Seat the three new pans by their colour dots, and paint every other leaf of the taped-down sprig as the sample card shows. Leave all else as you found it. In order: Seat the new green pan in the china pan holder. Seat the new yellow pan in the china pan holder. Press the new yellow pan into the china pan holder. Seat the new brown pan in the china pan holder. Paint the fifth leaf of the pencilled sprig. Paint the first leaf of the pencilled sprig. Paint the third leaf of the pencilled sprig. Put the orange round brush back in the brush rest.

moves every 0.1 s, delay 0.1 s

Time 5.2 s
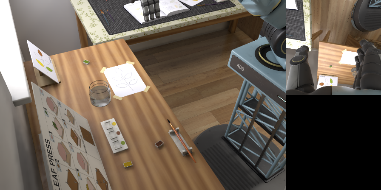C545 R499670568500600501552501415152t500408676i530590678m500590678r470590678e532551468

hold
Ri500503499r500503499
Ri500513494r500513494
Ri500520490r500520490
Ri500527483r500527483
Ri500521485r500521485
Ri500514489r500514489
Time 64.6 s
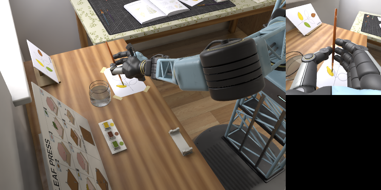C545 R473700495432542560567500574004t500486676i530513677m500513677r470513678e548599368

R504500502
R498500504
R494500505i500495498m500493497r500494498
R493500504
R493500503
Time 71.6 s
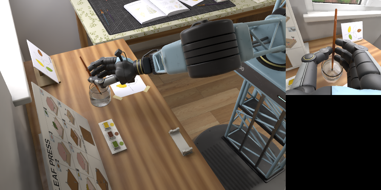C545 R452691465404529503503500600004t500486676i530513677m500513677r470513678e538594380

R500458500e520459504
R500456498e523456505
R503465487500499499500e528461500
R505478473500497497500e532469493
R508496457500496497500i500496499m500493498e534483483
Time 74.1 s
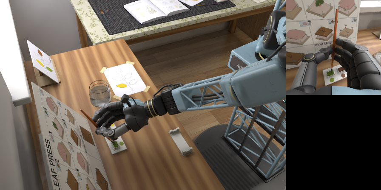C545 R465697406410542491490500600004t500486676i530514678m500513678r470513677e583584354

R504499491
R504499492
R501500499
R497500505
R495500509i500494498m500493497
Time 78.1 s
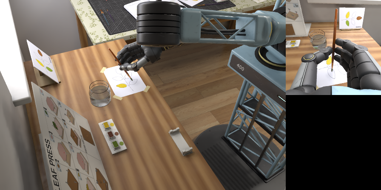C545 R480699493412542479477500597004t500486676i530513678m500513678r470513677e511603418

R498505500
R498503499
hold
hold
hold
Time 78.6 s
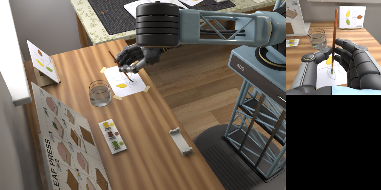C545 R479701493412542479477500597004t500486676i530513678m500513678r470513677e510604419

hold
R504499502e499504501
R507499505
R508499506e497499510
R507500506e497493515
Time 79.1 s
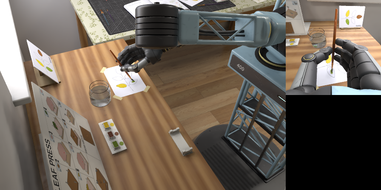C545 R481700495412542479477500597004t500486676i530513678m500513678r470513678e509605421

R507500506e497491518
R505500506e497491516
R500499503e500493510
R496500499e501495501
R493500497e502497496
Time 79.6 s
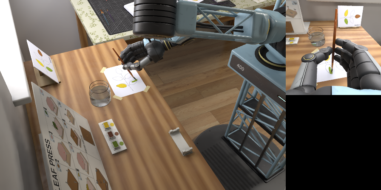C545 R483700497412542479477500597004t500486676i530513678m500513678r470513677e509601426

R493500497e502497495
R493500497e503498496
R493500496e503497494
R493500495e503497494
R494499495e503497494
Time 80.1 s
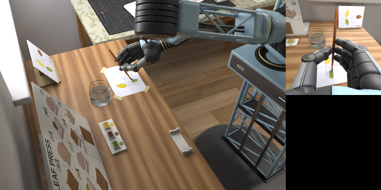C545 R479701495412542479477500597004t500486676i530513678m500513678r470513677e510600424

R494499494e503497494
R495500494e503497493
R497500493
R499500493
R500499492
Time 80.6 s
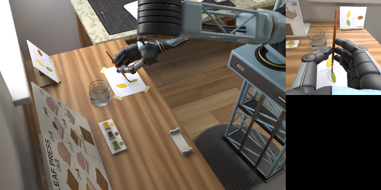C545 R477700492412542479477500597004t500486676i530513678m500513678r470513678e511598421

R501500493
R504500498
R507500504
R508500507e496506506
R507500507e496506506
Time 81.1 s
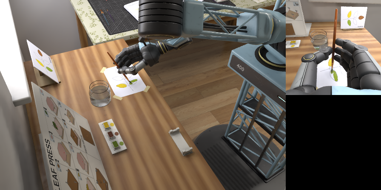C545 R479700491412542479477500597004t500486676i530513678m500513678r470513677e512597420

R507500507e496505507
R506500508e496504509
R506500508e496504510
R506500507e496503509
R506500507e496499511
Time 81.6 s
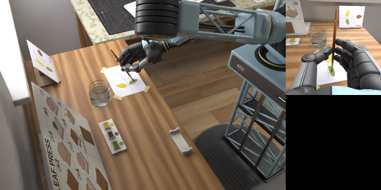C545 R482700495412542479477500597004t500486676i530513678m500513678r470513677e510600424

R505500507e497494515
R503500502e500489513
R500500496e503487508
R498499492
R498500492
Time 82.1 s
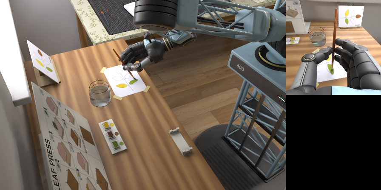C545 R483700495412542479477500597004t500486676i530513678m500513678r470513678e509596430

R497500492
R497500493
R496500493
R496500493
R495500493
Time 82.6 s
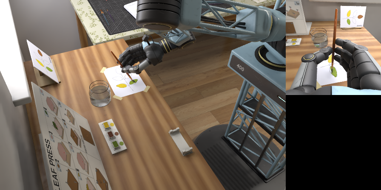C545 R482701491412542479477500597004t500486676i530513678m500513678r470513678e511594427

R494500495
R493500496e502499494
R493500497e502499494
R493500499e501499496
R494499501
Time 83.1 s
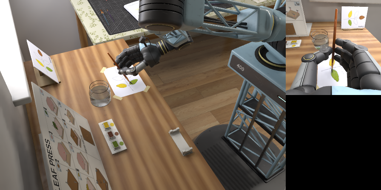C545 R478701489412542479477500597004t500486676i530513678m500513678r470513677e512593424

R498499504
R503500506
R505500507
R505500507
R504498504
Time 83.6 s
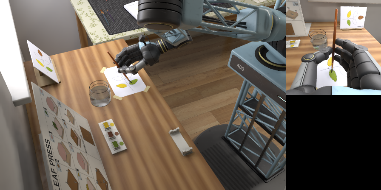C545 R478700492412542479477500597004t500486676i530513678m500513678r470513677e512593425

R503494503
R501487502e504491497
R498482503i500494497m500493497r500496498e507487496
R494483505e507486498
R492487507e505489501
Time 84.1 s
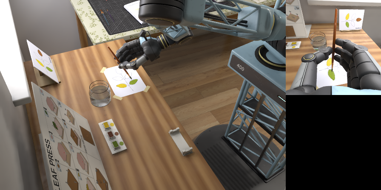C545 R479695493412542479477500597004t500486676i530513677m500513677r470513678e513590426

R494492505
hold
R500500500
hold
hold
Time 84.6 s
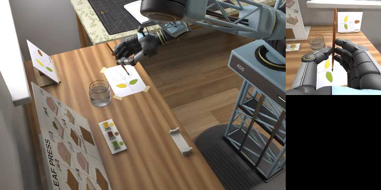C545 R477692495412542479477500597004t500486676i530513677m500513677r470514677e514586426

hold
R492490490499503501500
R483479479499506503500e523472472
R475470468500508504500e536463459
R471469464500509505500e542461455
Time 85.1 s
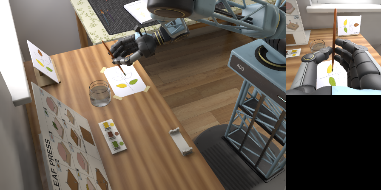C545 R472687489410540483482500598004t500486676i530513677m500513677r470514677e519581421

R469467463500510505500e548462456
R469467462500510505500e550465458
R469468460500510505500e550471460
R471474462500510505500e544481463
R479494473500508504500e522501471
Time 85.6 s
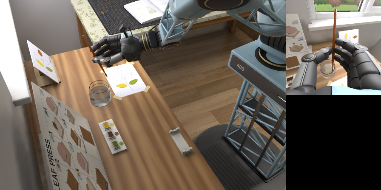C545 R456670470405532498498500600004t500486676i530513677m500513677r470514677e542563400

R489514486e500518481
R495517496
hold
hold
hold
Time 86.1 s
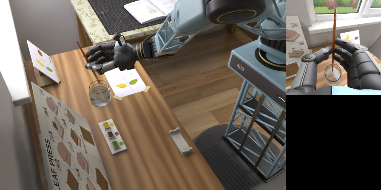C545 R452673464404529503504500600004t500486676i530513677m500513677r470514677e546566391

hold
R501516501
R502534502e477535494
R501546502e472548492
R501545501e474547494
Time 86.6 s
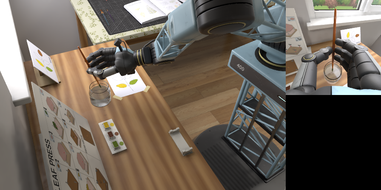C545 R452682465405530503503500600004t500486676i530513677m500513677r470514677e542572390

R501529507
R500511509
R501501503t500509497i500495499r500494498
R501499492
R500500486
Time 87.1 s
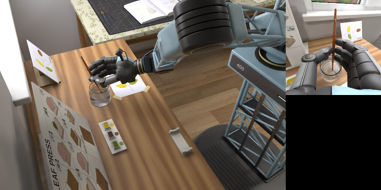C545 R452692467404529503503500600004t500486676i530513678m500513677r470513677e533585390

R499499487
R499499498e503501496
R500500508
R501501514
R501500513
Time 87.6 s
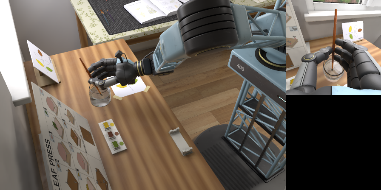C545 R452692465405530503504500600004t500486676i530513678m500513677r470513677e535585388

R500499503
R500500492
R500500485
R500500487
R500499498e503501496
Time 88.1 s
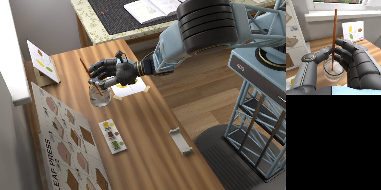C545 R452692463404529503503500600004t500486676i530513678m500513677r470513677e535584389

R500500508
R500500514
R500500513
R500500503
R500497492
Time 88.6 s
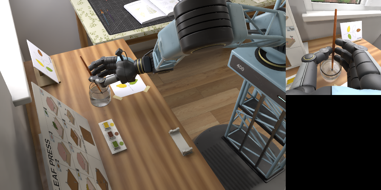C545 R452692468405529503504500600004t500486676i530513678m500513677r470513677e534585390

R500484491e513484495
R500469497e519470500
R500458501t500510496r500496499e523460505
R500456498e528456507
R502466486500498498500e531460502
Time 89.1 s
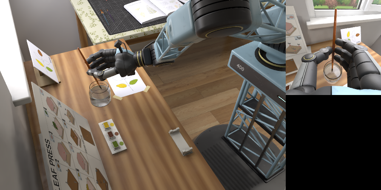C545 R452679465404529503503500600004t500486676i530513678m500513677r470513678e541574390

R503481471500497497500e532470496
R505500456500496496500e529485484
R508515446500496496500e526499475
R509523441500496496500e524507471
R509525440500495496500e524508472
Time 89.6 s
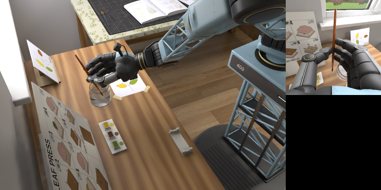C545 R455676445406535497497500600004t500486676i530513678m500513677r470513678e556562385

R509524441500495496500e524509473
R509524443500496496500e524509475
R507523454500497496500e517510480
R505521469500497497500e509512485
R502513485e502509492
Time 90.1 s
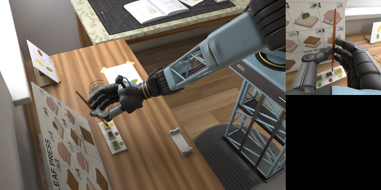C545 R460689417410542491490500600004t500486676i530513678m500513677r470513678e568567372

Re500503498
hold
hold
hold
R500510501
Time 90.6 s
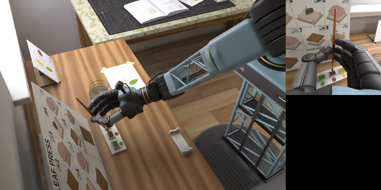C545 R460691414410542490489500599004t500486676i530513678m500513677r470513678e569569370

R500519503
R499516505
R498505506
R500500502
R502500496
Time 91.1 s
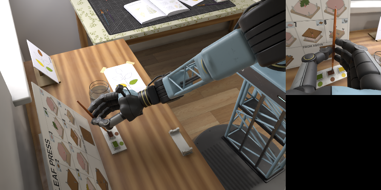C545 R460696416410542490489500599004t500486676i530513678m500513677r470513678e565574369

R504500492
R504499492e509501493
R501500498e504502496
R498500504
R495500509
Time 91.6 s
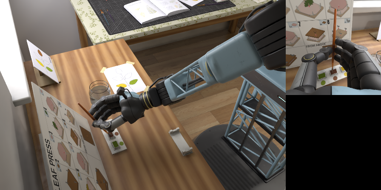C545 R461697414410542490489500599004t500486676i530513678m500513677r470513678e567575367

R496500508
R499500502
R502499496
R504499492
R504500492
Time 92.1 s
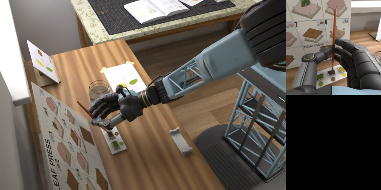C545 R460696415410542490489500599004t500486676i530513678m500513677r470513678e565574369

R501501498
R498498505
R499487510e501489506
R503477514
R510481530
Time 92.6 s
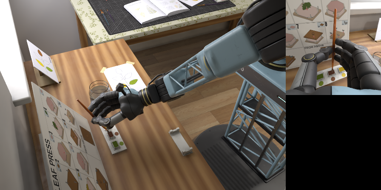C545 R461693416410542490489500599004t500486676i530513678m500513677r470513678e566572369

R514492548e478494520
R516500559e466505521
R517501560e461510524
R516502560e458512527
R513503561e455515531
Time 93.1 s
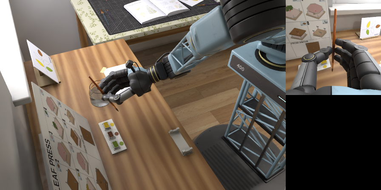C545 R468690442410542490489500599004t500486676i530513678m500513677r470513678e555570380

R509503561e453517537
R505502562e454518540
R500502562e456519543
R496503561e459520545
R492502561e463519547
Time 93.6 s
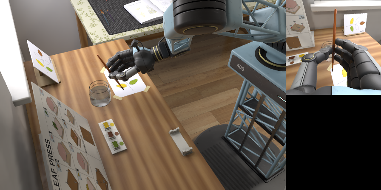C545 R471691475410542490489500599004t500486676i530513678m500513677r470513678e531578399

R490502561i500495498m500494498r500495498e467518548
R488502561e470518549
R488503558e474518547
R490505547e480518539
R493507533e486515528
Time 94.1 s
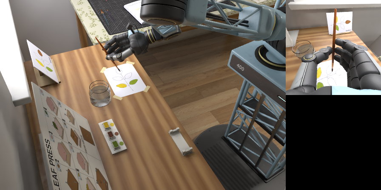C545 R465693506410542490489500599004t500486676i530513678m500513678r470513678e514588424

R497506517
hold
hold
hold
hold
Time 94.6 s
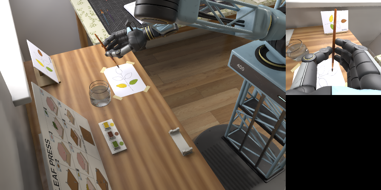C545 R464695513410542490489500599004t500486676i530513678m500513678r470513678e510592431

R498505499
R497510498
R498512499
R500510500
R499507500
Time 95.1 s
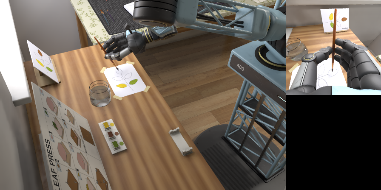C545 R463698512410542490489500599004t500486676i530513678m500513678r470513678e509594432

R497505499
Re500504498
R499501500
hold
hold
